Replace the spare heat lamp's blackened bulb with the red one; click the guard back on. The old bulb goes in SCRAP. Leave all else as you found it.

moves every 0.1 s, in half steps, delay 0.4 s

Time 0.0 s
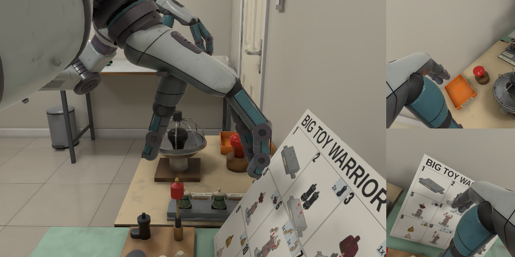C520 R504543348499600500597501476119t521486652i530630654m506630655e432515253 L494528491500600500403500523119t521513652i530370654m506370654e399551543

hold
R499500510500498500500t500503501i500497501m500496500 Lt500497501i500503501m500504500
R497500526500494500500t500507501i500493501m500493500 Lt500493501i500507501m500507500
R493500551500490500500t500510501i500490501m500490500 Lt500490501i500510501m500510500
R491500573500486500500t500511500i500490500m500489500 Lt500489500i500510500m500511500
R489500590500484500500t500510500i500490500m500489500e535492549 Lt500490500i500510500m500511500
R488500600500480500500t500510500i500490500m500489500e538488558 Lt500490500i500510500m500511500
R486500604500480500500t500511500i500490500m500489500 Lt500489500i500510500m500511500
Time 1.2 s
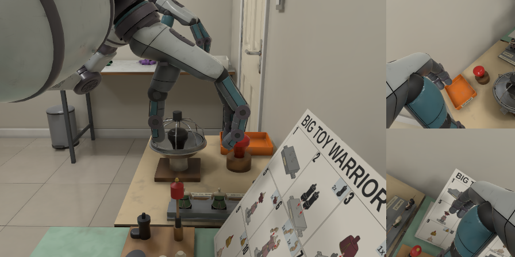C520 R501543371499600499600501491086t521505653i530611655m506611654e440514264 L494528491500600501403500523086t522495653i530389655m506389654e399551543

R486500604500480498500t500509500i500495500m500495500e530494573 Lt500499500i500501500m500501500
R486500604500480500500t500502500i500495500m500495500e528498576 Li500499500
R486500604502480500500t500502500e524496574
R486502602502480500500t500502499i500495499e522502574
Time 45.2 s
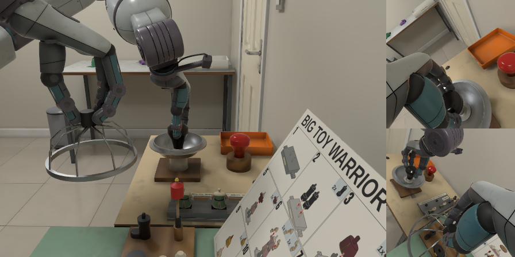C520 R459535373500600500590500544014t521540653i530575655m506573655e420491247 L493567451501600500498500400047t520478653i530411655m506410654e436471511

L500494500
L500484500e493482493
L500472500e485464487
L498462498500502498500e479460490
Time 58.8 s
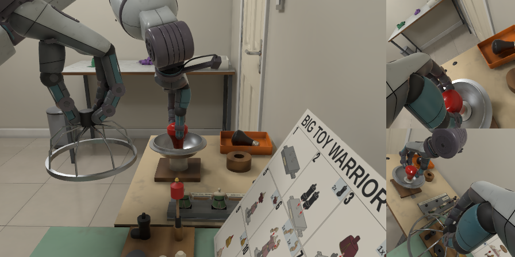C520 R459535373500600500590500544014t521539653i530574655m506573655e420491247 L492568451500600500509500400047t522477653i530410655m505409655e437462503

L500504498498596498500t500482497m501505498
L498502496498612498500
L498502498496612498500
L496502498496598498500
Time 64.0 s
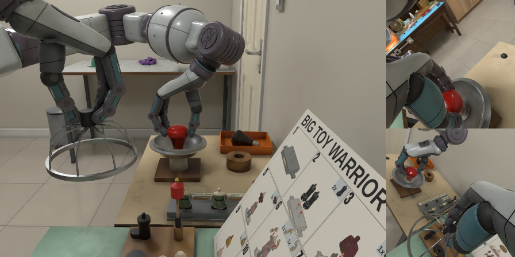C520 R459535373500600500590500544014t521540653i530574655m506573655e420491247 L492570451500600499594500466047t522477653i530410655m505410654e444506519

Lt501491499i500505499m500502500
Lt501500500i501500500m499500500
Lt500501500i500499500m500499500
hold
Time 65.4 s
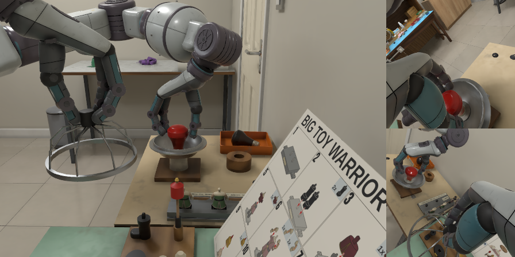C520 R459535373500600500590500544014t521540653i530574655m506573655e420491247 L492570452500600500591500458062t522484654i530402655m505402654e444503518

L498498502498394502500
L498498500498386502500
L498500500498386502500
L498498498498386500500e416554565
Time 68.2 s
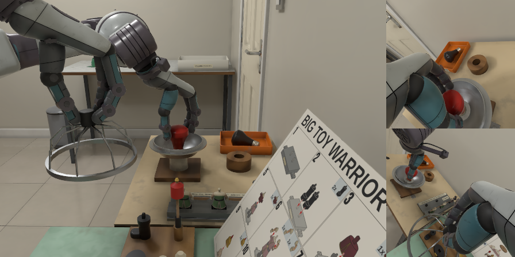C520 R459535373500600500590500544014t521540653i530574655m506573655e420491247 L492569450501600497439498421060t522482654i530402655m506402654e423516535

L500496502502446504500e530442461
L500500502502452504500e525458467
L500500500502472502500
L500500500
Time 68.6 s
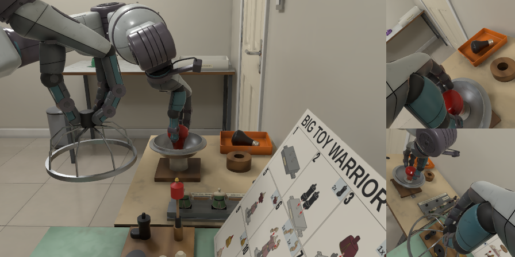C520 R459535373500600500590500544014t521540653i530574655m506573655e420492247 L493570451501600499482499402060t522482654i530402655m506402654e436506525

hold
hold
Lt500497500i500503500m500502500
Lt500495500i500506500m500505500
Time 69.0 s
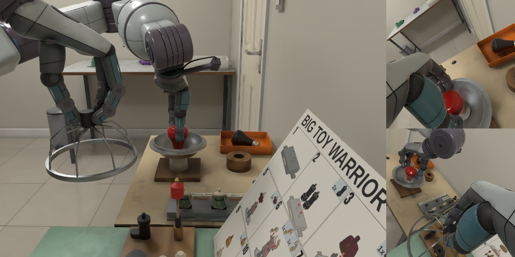C520 R459535373500600500590500544014t521540653i530574655m506573655e420491247 L492569451500600500509500400060t522482654i530402655m506402654e440497520

hold
Lt500501500i500506500m500505500
Li500506499m500505500
Li500502499m500505500
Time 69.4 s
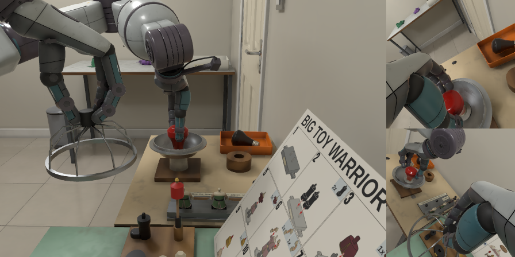C520 R459535373500600500590500544014t521540653i530574655m506573655e420491247 L492569451500600500509500400058t522481654i530403655m506403654e441497519

Lm500505500
Lt500498499m499500500
Lt500491499i500505500m500501500
Lt501484498i499510499m500503499
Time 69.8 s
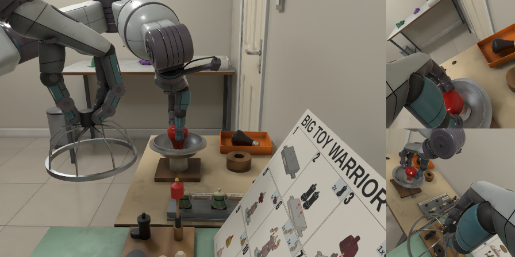C520 R459535373500600500590500544014t521540653i530574655m506573655e420491247 L492569451500600500509500400052t521482654i530410655m506409654e441497519

L500500500500504500500t501481497i499512498m500506498
L500498500500518500500
L500498498500540500500t501482497i500513497m500507498e482524524
L500498498498574500500
L500498498498598498500
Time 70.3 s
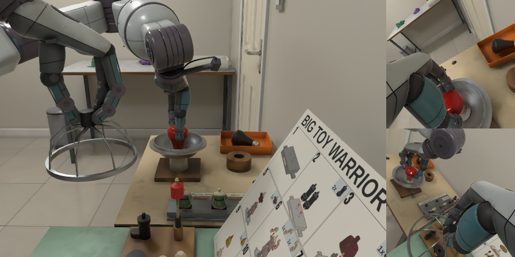C520 R459535373500600500590500544014t521540653i530574655m506573655e420491247 L492569451500600500509500400049t521479653i530410655m506410655e441497519

L498498498498608496500
L498496496498606496500
L498496498498604496500e393578571
L496496498496602496500
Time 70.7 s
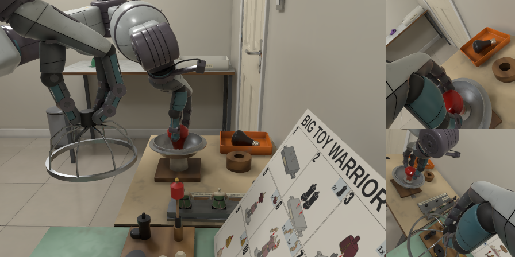C520 R459535373500600500590500544014t521540653i530574655m506573655e420491247 L493570451499600500471500404047t522479653i530411654m505411654e437501524

L496494500496600496500
L496494500496596496500
L496494500496590498500
L496492502496584498500
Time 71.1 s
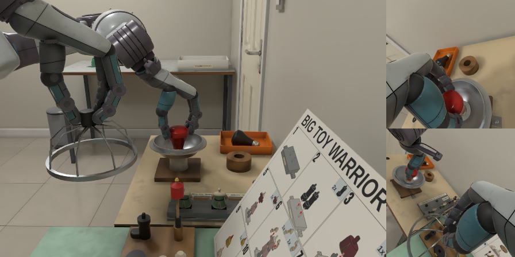C520 R459535373500600500590500544014t521540653i530574655m506573655e420491247 L492570450499600501413500450047t522479653i530411654m505411654e419513537

L496492502496582498500
L496492502496582498500t498482497m501507498
L496492504496580498500
L498492504496580500500
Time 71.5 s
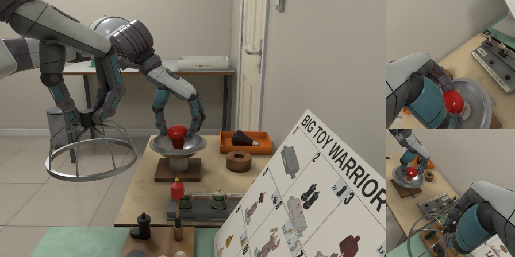C520 R459535373500600500590500544014t521540653i530574655m506573655e420491246 L492570449499600502401499516047t523478653i530411654m505411654e400525546

L498492504496580500500
L500492504496582500500
L500492504498584500500
L500494504498590500500t498484497i499515497m500509497
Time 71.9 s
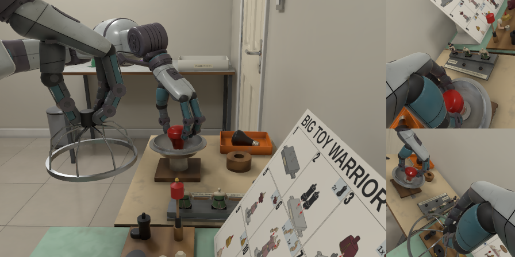C520 R459535373500600500590500544014t521540653i530574655m506573655e420491247 L491571450500600501426499568047t522477653i531410655m506410655e393528548

L500494504500594502500
L500494504500602502500
L500494504500608502500
L502496504500612502500e603468443
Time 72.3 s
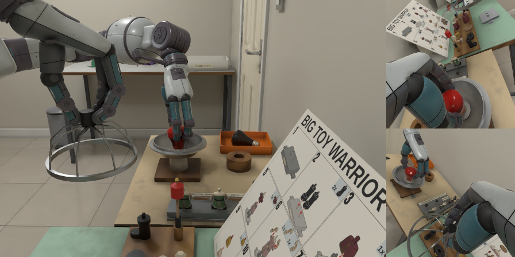C520 R459535373500600500590500544014t521540653i530574655m506573655e420491247 L491571450501600501478500598047t522477653i531409655m506409655e399525546

L502496504500614502500t501485498m501510497
L502496502502614500500e594464436
Rt503514496 L502498502502614500500
L504498502502614500500e574468440
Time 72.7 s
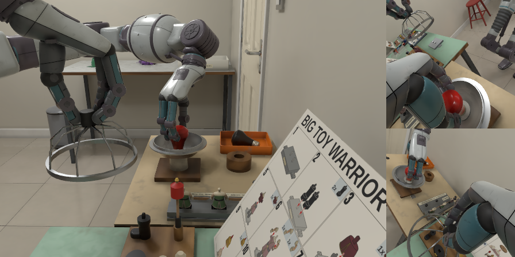C520 R459535373500600500590500544014t521540653i530574655m506573655e420491247 L490571451501600500550500586047t520477653i530410655m505409655e416520539

L504498502504614500500t502483497e563470445
L502498500504596500500e542456458
L502498500504572502500e527450467
L502498500502542500500e514458478
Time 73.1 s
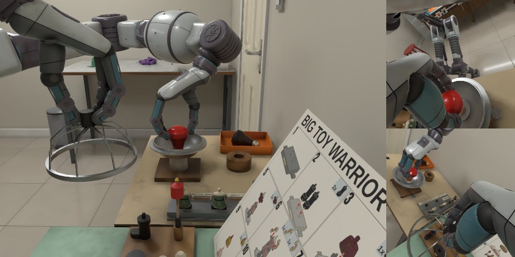C520 R459535373500600500590500544014t522540653i530575655m506573655e420491247 L491570451501600498597499522047t520478653i530411655m505410655e435514528

L500498500502518500500
hold
hold
hold
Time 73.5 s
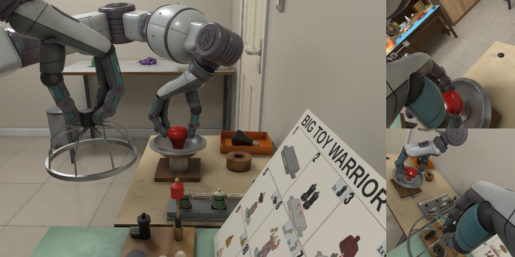C520 R459535373500600500590500544014t522540653i530575655m506573655e420491247 L492570452500600499592500461047t520479653i530411654m506411654e443506519

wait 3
L502496500
hold
hold
Lt501488499i499508499m501505499
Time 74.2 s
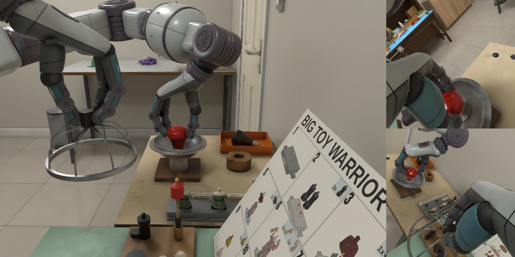C520 R459535373500600500590500544014t522540653i530575655m506573655e420491247 L492570452500600500591500458047t520479653i530411654m506411654e444504518

Lt500497500i500502500m500501500
Lt500501500i500499500m500499500
L500498500
Lt500501500
Lt500501500i500499500m500499500
Lt500504500i500497500m500496500
Rt501514496 Lt501505500i500492500m500492500
Lt501503500
Lt501499500i500496500m500497500
L500500500500496500500
L500500500500482500500t500497500
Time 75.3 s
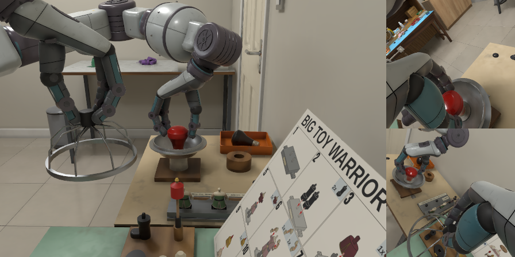C520 R459535373500600500590500544014t522540653i530575655m506573655e420491247 L492570452500600500591500458055t520483653i530407655m505407655e444504518

L498500500500460500500
L498500500500426500500t500499500e476506523
L498500500500400502500
L498498500500388502500
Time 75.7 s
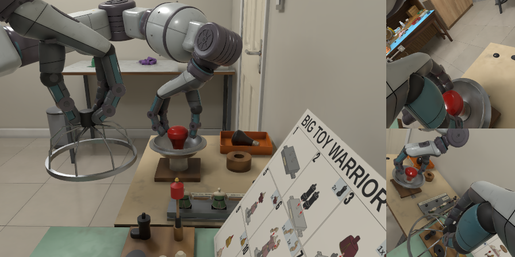C520 R459535373500600500590500544014t522540653i530575655m506573655e420491247 L492570451500600500592500460061t521483653i530402655m505402655e444504518

L498498502498386502500
L498496500498386500500
L498498500498386500500e406556568
L498498498498386498500
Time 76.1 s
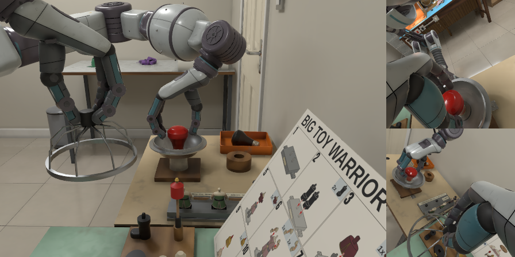C520 R459535373500600500590500544014t521540653i530575655m506573655e420491247 L491570451500600501599500515060t521482653i530402655m505402655e440505522

L498498500496386498500
L500496500496390498500
L500498500496396498500
L500498498498404498500
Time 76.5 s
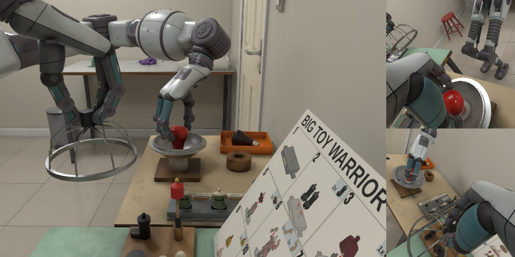C520 R459535373500600500590500544014t521540653i530575655m506573655e420491247 L491570451500600502557499582060t521482653i530402655m505402655e425514534

L500498496498412498500
L500498496498416498500
L500500498498418498500
L500500500500420496500
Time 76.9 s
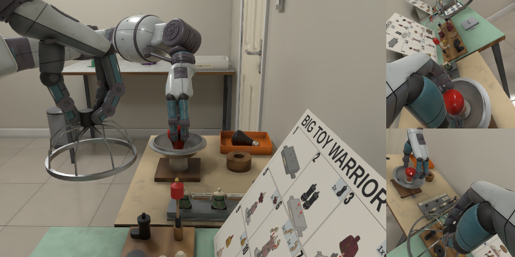C520 R459535373500600500590500544014t521540653i530575655m506573655e420491247 L491570450499600501483499598060t521482653i530402655m505402655e405523544

L502500498502420498500
L502500498502420498500
L502500498502420498500
L502502498502418498500
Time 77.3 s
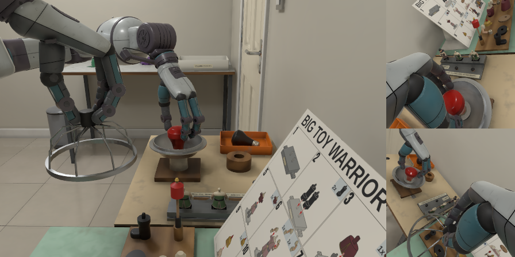C520 R459535373500600500590500544014t522540653i530575655m506573655e420491247 L491570450498600500430499571060t521482653i530402655m505402655e394527547

L502502498502414500500
L504502500502408500500
Re500502500 L504500500502402500500e604462459
L504500500504398502500
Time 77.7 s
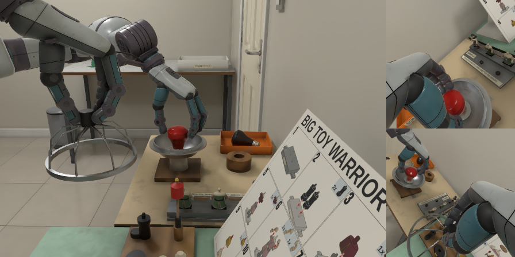C520 R459535373500600500590500544014t521540653i530575655m506573655e420491247 L492570450499600500402499521060t521482653i530402655m505402655e394526547

L504498502506392501500e626448435
L502502500506392503500
L502500502506410503500e592462440
L500502500504430504500e565448449
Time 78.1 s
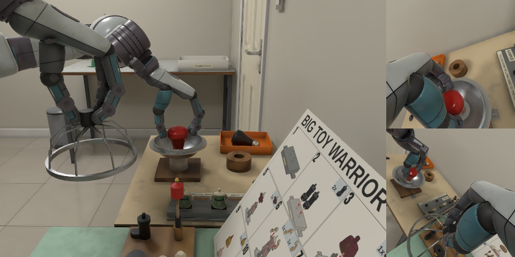C520 R459535373500600500590500544014t521540653i530575655m506573655e420491247 L492570450500600498410499457060t521482653i530402655m505402655e409522542

L500500500504442504500e548432455
L498498502504444502500e536430460
L500498502504446502500e532442461
L500498502502448502500e527454465
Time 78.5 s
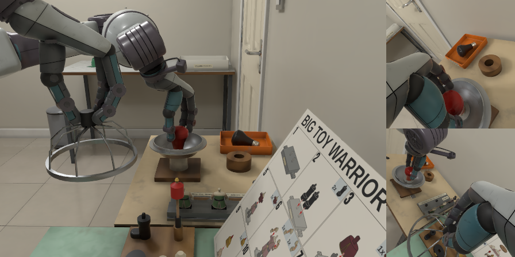C520 R459535373500600500590500544014t521540653i530575655m506573655e420491247 L493570450501600498459499409060t521482653i530402655m505402655e431514530

L500500500502464504500
hold
hold
L500498502500500500500
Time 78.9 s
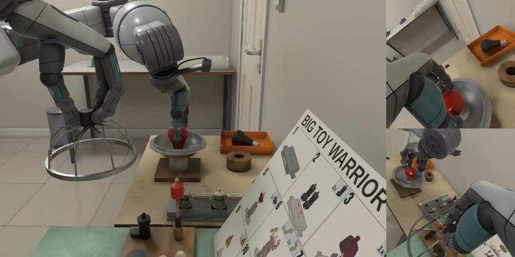C520 R459535373500600500590500544014t522540653i530575655m506573655e420491247 L492570451501600499497499400060t521482653i530402655m505402655e438501522

Lt500499500i500501500m500502500
L500500500t500495500i500505500m500505500
Lm500506500
Lt501500500i500505500m500506500
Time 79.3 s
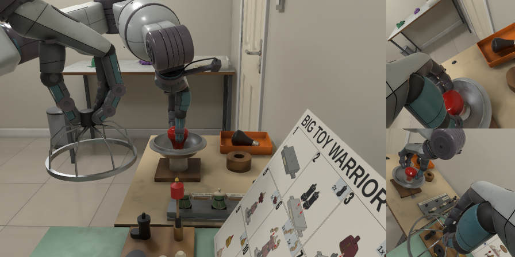C520 R459535373500600500590500544014t522540653i530575655m506573655e420492247 L492570451500600500509500400060t521482653i530402655m505402655e441498519

Lt500501500i500506500m500506500
Li500506500m500506500
Li500506500m500500499
Lt500493499i499503499m500502499
